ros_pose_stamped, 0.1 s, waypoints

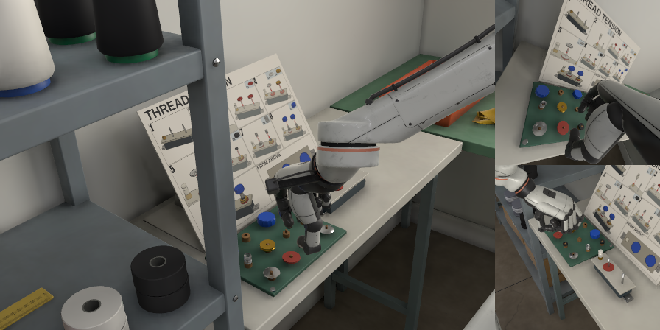R 478 195 49, 2 -1 -100, 88 -47 2, 25, tips 24 34 154, 24 99 157, 8 62 105, -14 57 94, -30 55 85. Base. Camera -41 831 656, 62 -62 -48, -72 -69 -5
pose: {position: {x: 0.4782, y: 0.1952, z: 0.0492}, orientation: {x: 0.856, y: 0.517, z: 0.007, w: 0.009}}
gripper: {position: 0.0251}
thumb: {thumb_x: 0.0235, thumb_y: 0.0342, thumb_z: 0.1545}
index: {index_x: 0.0238, index_y: 0.0991, index_z: 0.1567}
middle: {middle_x: 0.0084, middle_y: 0.0620, middle_z: 0.1051}
ring: {ring_x: -0.0142, ring_y: 0.0571, ring_z: 0.0938}
little: {little_x: -0.0305, little_y: 0.0552, little_z: 0.0848}
base: {forward: 0.0000, left: 0.0000, turn_left: 0.000}

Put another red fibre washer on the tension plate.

pose: {position: {x: 0.4726, y: 0.2124, z: 0.0384}, orientation: {x: 0.863, y: 0.505, z: 0.000, w: 0.002}}
gripper: {position: 0.0253}
thumb: {thumb_x: 0.0236, thumb_y: 0.0343, thumb_z: 0.1544}
index: {index_x: 0.0240, index_y: 0.0984, index_z: 0.1566}
middle: {middle_x: 0.0084, middle_y: 0.0621, middle_z: 0.1053}
ring: {ring_x: -0.0144, ring_y: 0.0588, ring_z: 0.0921}
little: {little_x: -0.0308, little_y: 0.0561, little_z: 0.0840}
base: {forward: -0.0004, left: 0.0005, turn_left: 0.000}
